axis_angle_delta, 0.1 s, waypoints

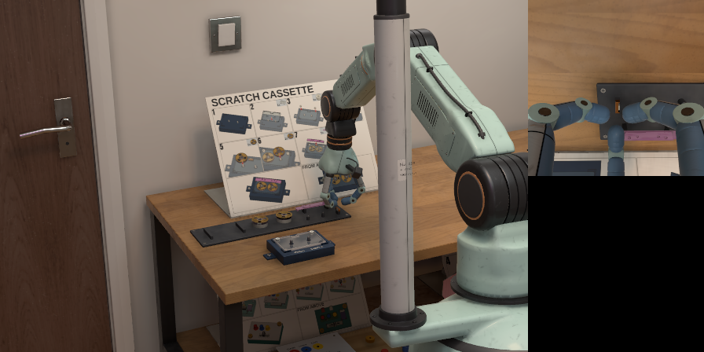R 616 49 28, 1 1 -100, 37 93 1, 17, tips 0 -16 132, 15 8 133, -14 8 133. Camera -1219 729 879, 90 -24 -37, -27 -96 -2

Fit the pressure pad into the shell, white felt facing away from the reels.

position: 0.0 0.2 -0.4; gripper: 1.6; thumb: 0.0 0.0 0.0; index: 0.0 0.0 0.0; middle: 0.0 0.0 0.0
